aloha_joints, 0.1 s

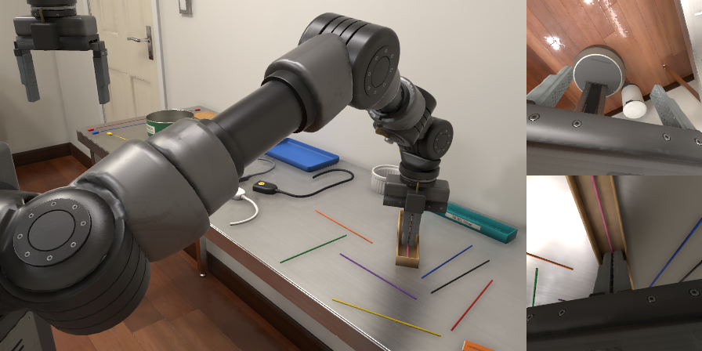R joints -59 143 -11 62 -14 52 -39, 553 -650 19, 0 1 -100, -18 -98 0, 2. L joints 152 -13 -124 77 -49 69 -172, 454 -59 308, 0 0 -100, 0 -100 0, 110. Torso joints 574. Camera -246 -456 484, 91 10 -40, 11 -99 0
[2.652, -0.233, -2.167, 1.353, -0.857, 1.199, -2.998, 1.00, -1.022, 2.492, -0.184, 1.079, -0.251, 0.916, -0.673, 0.01, 0.574]

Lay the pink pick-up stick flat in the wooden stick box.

[2.652, -0.234, -2.168, 1.352, -0.857, 1.200, -2.998, 1.00, -1.025, 2.491, -0.181, 1.083, -0.250, 0.908, -0.671, 0.00, 0.574]
